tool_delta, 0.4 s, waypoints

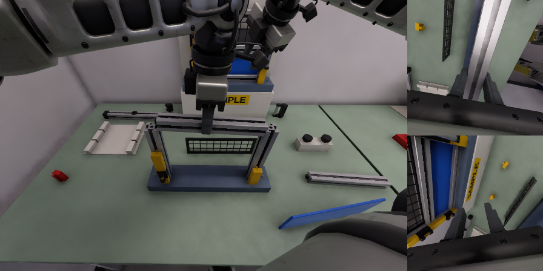R 137 164 481, -18 88 43, 44 46 -77, 37. L 6 226 266, -6 100 1, -1 1 -100, 30. Base. Head -22 45. Camera 480, 0 71 71, 100 0 0

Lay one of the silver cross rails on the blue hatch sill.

R500500500 L499501512499506500471 B500500500
